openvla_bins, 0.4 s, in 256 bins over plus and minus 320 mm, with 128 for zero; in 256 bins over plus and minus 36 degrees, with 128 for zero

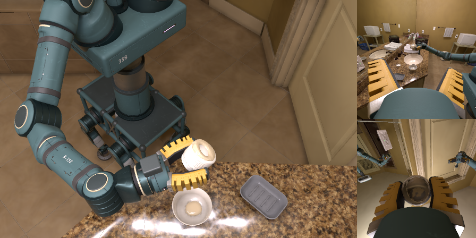R 37 82 652, 94 -34 6, -32 -78 54, 49. L 301 -365 769, -55 72 -42, -83 -40 39, 87. Camera 890, 2 -57 -82

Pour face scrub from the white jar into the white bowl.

128 136 139 128 128 128 116 128 128 128 128 128 128 254
